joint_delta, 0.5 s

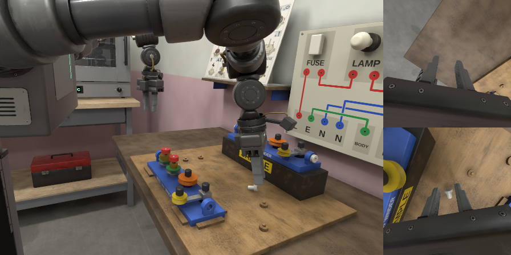R joints 102 22 -114 91 -74 -3 17, 600 -234 56, 19 -16 -97, -63 -78 0, 31. L joints 126 42 -124 137 -66 12 -141, 390 284 135, 0 0 -100, 63 -77 0, 33. Torso joints 719. Camera 271 -692 316, 29 92 -26, 96 -29 5

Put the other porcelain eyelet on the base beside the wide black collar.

R495495482495521497495500 L502500501500499502500500 T499
